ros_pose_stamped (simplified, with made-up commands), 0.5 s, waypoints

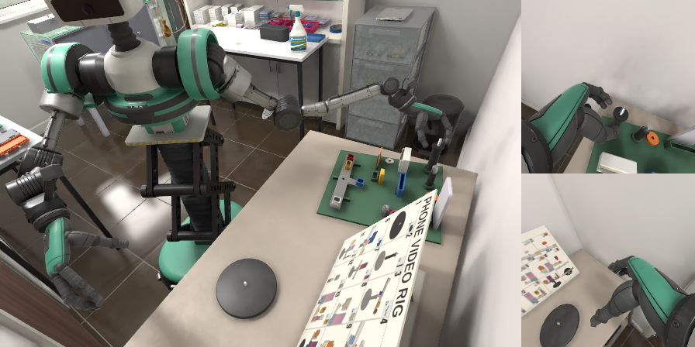R 607 108 241, 0 70 -71, 100 0 0, 96, tips 15 -12 123, 21 106 124, 4 106 125, -13 107 122, -28 104 102. L 103 883 110, 70 11 -71, 17 -98 2, 46, tips 15 -16 124, 24 -78 125, 6 -77 125, -10 -40 66, -22 -39 60. Base. Camera 869 475 721, -72 -14 -68, -7 99 -12
right_pose: {position: {x: 0.6074, y: 0.1076, z: 0.2408}, orientation: {x: -0.653, y: -0.654, z: -0.268, w: 0.271}}
right_gripper: {position: 0.0960}
right_thumb: {thumb_x: 0.0150, thumb_y: -0.0120, thumb_z: 0.1231}
right_index: {index_x: 0.0211, index_y: 0.1057, index_z: 0.1242}
right_middle: {middle_x: 0.0040, middle_y: 0.1063, middle_z: 0.1253}
right_ring: {ring_x: -0.0125, ring_y: 0.1067, ring_z: 0.1216}
right_little: {little_x: -0.0281, little_y: 0.1044, little_z: 0.1022}
left_pose: {position: {x: 0.1028, y: 0.8831, z: 0.1101}, orientation: {x: -0.920, y: -0.083, z: -0.383, w: 0.025}}
left_gripper: {position: 0.0457}
left_thumb: {thumb_x: 0.0151, thumb_y: -0.0164, thumb_z: 0.1244}
left_index: {index_x: 0.0236, index_y: -0.0776, index_z: 0.1252}
left_middle: {middle_x: 0.0058, middle_y: -0.0768, middle_z: 0.1253}
left_ring: {ring_x: -0.0099, ring_y: -0.0402, ring_z: 0.0661}
left_little: {little_x: -0.0215, little_y: -0.0393, little_z: 0.0596}
base: {forward: 0.0000, left: 0.0000, turn_left: 0.000}

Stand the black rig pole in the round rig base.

right_pose: {position: {x: 0.6076, y: 0.1074, z: 0.2408}, orientation: {x: -0.653, y: -0.654, z: -0.268, w: 0.271}}
left_pose: {position: {x: 0.1144, y: 0.8814, z: 0.1020}, orientation: {x: -0.920, y: -0.082, z: -0.382, w: 0.030}}
left_gripper: {position: 0.0355}
left_thumb: {thumb_x: 0.0151, thumb_y: -0.0224, thumb_z: 0.1244}
left_index: {index_x: 0.0236, index_y: -0.0736, index_z: 0.1251}
left_middle: {middle_x: 0.0068, middle_y: -0.0718, middle_z: 0.1253}
left_ring: {ring_x: -0.0100, ring_y: -0.0406, ring_z: 0.0663}
left_little: {little_x: -0.0210, little_y: -0.0393, little_z: 0.0589}
